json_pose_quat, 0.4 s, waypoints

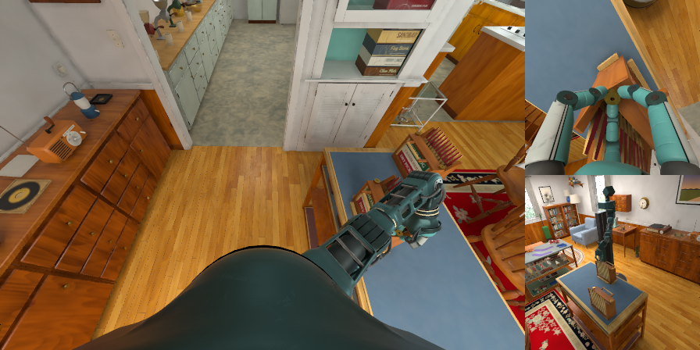R 335 -493 1064, 1 -6 -100, 92 40 -2, 19, tips 0 -18 152, 16 9 152, -15 9 152. Base. Camera 104 0 1726, 59 1 -81, 1 -100 0
{"arm": {"position": [0.335, -0.493, 1.064], "rotation": [0.019, 0.548, 0.836, -0.024], "gripper": 0.019, "thumb": [0.000, -0.018, 0.152], "index": [0.016, 0.009, 0.152], "middle": [-0.015, 0.009, 0.152]}, "base": [0.000, 0.000, 0.000]}

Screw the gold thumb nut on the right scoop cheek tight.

{"arm": {"position": [0.335, -0.493, 1.065], "rotation": [0.023, 0.696, 0.717, -0.021], "gripper": 0.005, "thumb": [0.000, -0.010, 0.149], "index": [0.006, 0.003, 0.147], "middle": [-0.005, 0.002, 0.147]}}
